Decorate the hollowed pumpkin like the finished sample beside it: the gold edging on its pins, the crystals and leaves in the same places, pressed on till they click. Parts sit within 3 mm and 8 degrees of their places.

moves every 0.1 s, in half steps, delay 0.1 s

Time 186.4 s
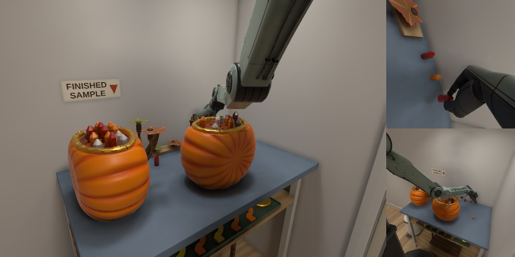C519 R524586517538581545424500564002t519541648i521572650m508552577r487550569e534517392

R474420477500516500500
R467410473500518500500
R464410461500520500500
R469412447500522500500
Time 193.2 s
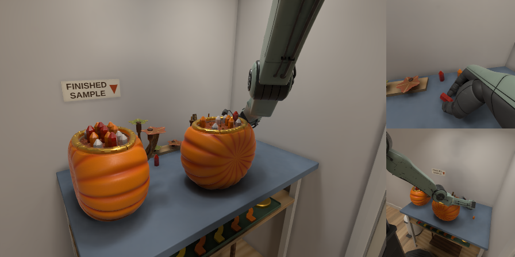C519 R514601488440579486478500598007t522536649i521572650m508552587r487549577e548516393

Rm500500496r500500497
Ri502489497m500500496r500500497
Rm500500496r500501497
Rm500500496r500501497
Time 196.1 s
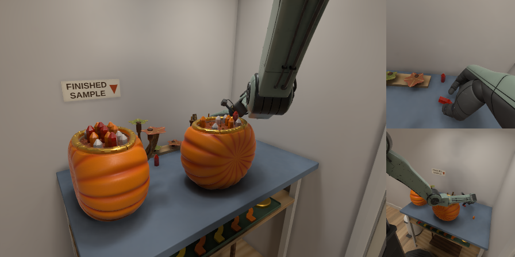C519 R517592486457589485466500594016t519532649i521581650m508553589r487548580e545523384

R484536509
R493534505
R497528501
R501518498
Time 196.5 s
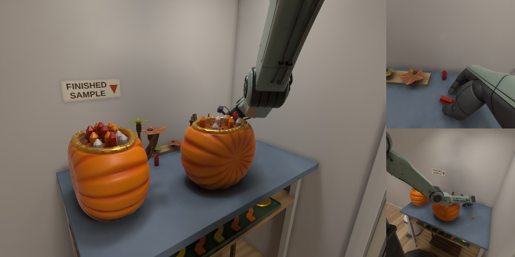C519 R514600488457589485467500594016t519532649i521581650m508553589r487548580e545520389

R501508498
hold
hold
Rt499504500i500498501
Rt499506500i500497501
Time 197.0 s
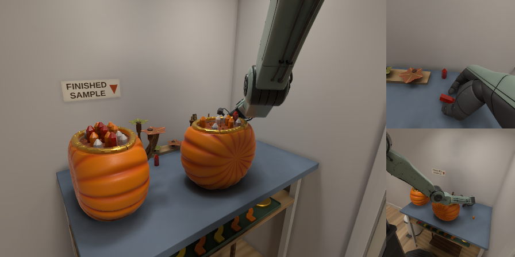C519 R515601487457589485467500594016t521532649i521581650m508553589r487548580e545519390

Ri500496500
Rt499506500i501493500
Rt499506500i501493500
Rt498506499
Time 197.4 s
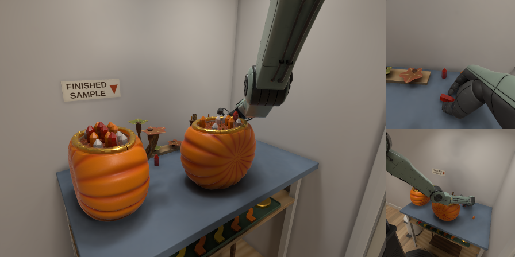C519 R515601487457589485467500594010t521535649i521577650m508553589r487548580e545519390

Rt498507499i500493500
Rt498505498i500495498
Rt499509497i501491497m500500498r500501497
Rt500514496i502488496m500500496r500500496
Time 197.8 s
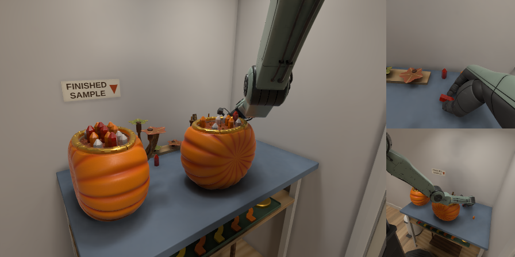C519 R515601487457589485467500594006t521537650i521572651m508553589r487548580e545519390

Rt499512497i501491497
Rt499508498i501494498m500500496r500500496
Rt499508498m500500496
Rr500501497
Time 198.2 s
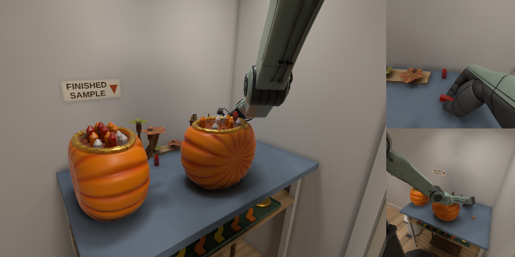C519 R515601487457589485467500594005t521538649i521571650m508553586r487548576e545519390

hold
R503492499501498498500
R509468496501498494500
R520448492504498488500m500500499r500501499
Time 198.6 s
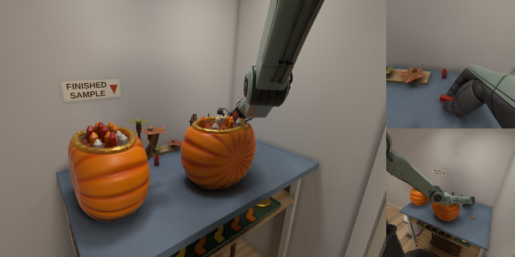C519 R515600487457589485466500594005t520538649i521572650m508553582r487549573e545520390

R541446483507496483500t501508498i501493498m500500498
R558450476508494477500
R571454472510492469500m500500499
R589456468513488462500
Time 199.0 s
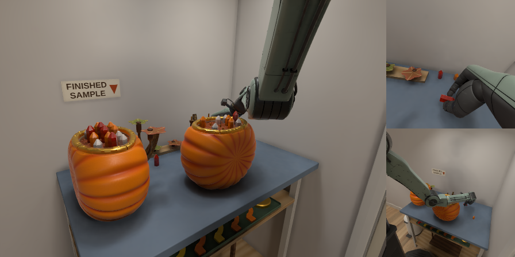C519 R524589484469595488464500593005t520538649i521572650m508553581r487550572e545526380

R600456460516484457500m500500501
R601458454518484453500t502508498
R598460448523484449500
R594462441525486448500
